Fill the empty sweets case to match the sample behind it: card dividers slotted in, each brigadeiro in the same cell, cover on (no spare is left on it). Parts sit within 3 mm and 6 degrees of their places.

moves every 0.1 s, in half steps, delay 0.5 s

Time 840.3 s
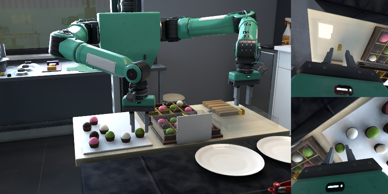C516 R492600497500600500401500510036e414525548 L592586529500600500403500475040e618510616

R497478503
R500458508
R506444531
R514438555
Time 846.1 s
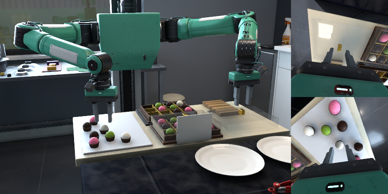C516 R458593507501600500401501510039e378516554 L592586529500600500403500475040e618510616

R499522501
R499512501
hold
hold
R499498501500500500497
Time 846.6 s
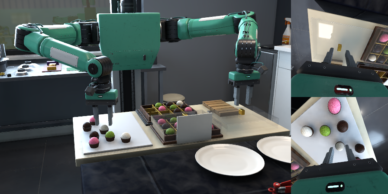C516 R458597507501600500401501510039e379518554 L592586529500600500403500475040e618510616

R499498501500500500496
R499500501500500500497
hold
R499498501500500500497
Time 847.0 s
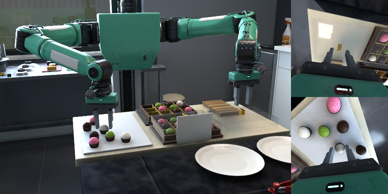C516 R458600507501600500401501510039e379520554 L592586529500600500403500475040e618510616

hold
R500496503
R510486510
R524474518
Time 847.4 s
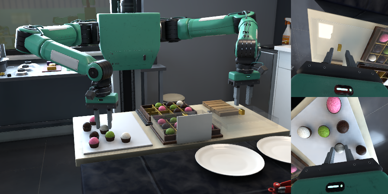C516 R458600507501600500401501510033e379520553 L592586529500600500403500475040e618510616

R547470531
R569472544
R582476550
R586480554e562486484
R585482556
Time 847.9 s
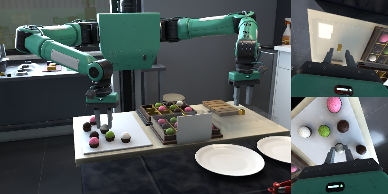C516 R458599507501600500401501510032e379519553 L592586529500600500403500475040e618510616

R583482554
R585482553
R585484553
R583482554
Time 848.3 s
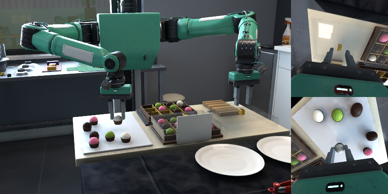C516 R473593516501600500401501510032e387517551 L592586529500600500403500475040e618510616

R581484552
R569494544
R553504537
R539512529
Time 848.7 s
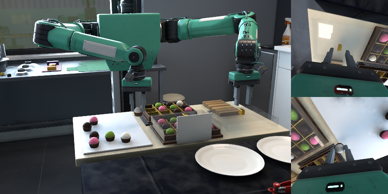C516 R492589529500600500401500510032e402514549 L592586529500600500403500475040e618510616

R530518520
R522528515
R514534511
R506534506
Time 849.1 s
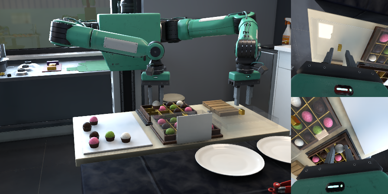C516 R510587540500600500401500510032e417513548 L592586529500600500403500475040e618510616

R500528503
R497514503
hold
R497498500
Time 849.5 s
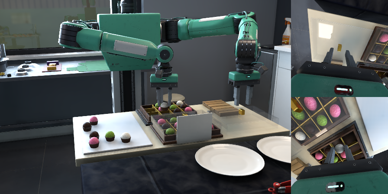C516 R517592545500600500401500510032e425516548 L592586529500600500403500475040e618510616

hold
hold
hold
R497498503500500500507
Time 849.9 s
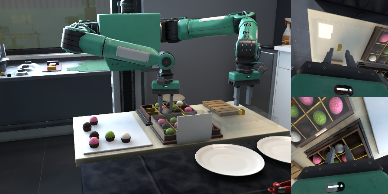C516 R518598545500600500401500510032e427520549 L592586529500600500403500475040e618510616

hold
R499498501
hold
R497488500e503492500
R494472497e499480501 Le497500494
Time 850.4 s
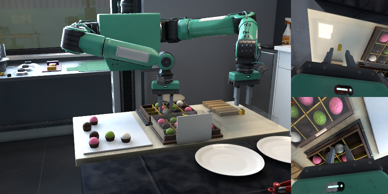C516 R518598545501600500401501510032e427520549 L592586529500600500403500475040e618510616

R481462485
R459462464
R442466445
R433486437
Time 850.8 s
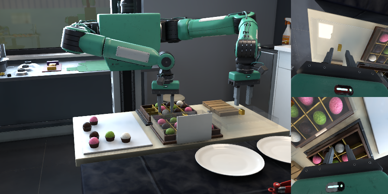C516 R518598545500600500401500510039e427520549 L592586529500600500403500475040e618510616

R429496432
R430502434
R430502434
R429502432
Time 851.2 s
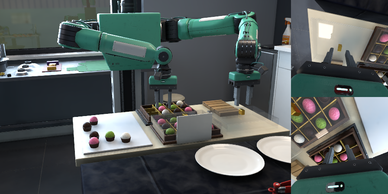C516 R514591541500600500401500510039e422515548 L592587529500600500403500475040e618510616

R429502432
R430504434
R430504434
R430502434
